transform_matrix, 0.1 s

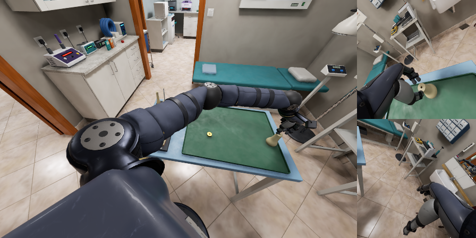R 384 -492 285, 0 0 -100, 99 -17 0, 96, tips 15 -12 123, 21 106 124, 4 106 125, -13 107 122, -28 104 102. L 723 6 114, 0 0 -100, -86 51 0, 25, tips 15 -27 125, 24 -66 125, 6 -67 126, -10 -40 66, -22 -39 59. Base. Head 51 48. Camera 100 62 592, 43 52 -74, 77 -63 0
right matrix: 0.170 0.985 0.002 0.384 0.985 -0.170 0.002 -0.492 0.003 0.002 -1.000 0.285; gripper: 0.096; thumb: 0.015 -0.012 0.123; index: 0.021 0.106 0.124; middle: 0.004 0.106 0.125; ring: -0.013 0.107 0.122; little: -0.028 0.104 0.102
left matrix: -0.512 -0.859 -0.004 0.723 -0.859 0.512 0.001 0.006 0.001 0.004 -1.000 0.114; gripper: 0.025; thumb: 0.015 -0.027 0.125; index: 0.024 -0.066 0.125; middle: 0.006 -0.067 0.126; ring: -0.010 -0.040 0.066; little: -0.022 -0.039 0.059
base: 0.000 0.000 0.000
head: 0.884 0.831

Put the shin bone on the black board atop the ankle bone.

right matrix: 0.169 0.986 0.003 0.384 0.986 -0.169 0.004 -0.492 0.004 0.002 -1.000 0.285
left matrix: -0.512 -0.859 -0.003 0.722 -0.859 0.512 0.002 0.006 0.000 0.004 -1.000 0.114; gripper: 0.032; thumb: 0.015 -0.021 0.125; index: 0.024 -0.072 0.126; middle: 0.006 -0.073 0.126; ring: -0.010 -0.040 0.065; little: -0.021 -0.040 0.059
head: 0.882 0.831
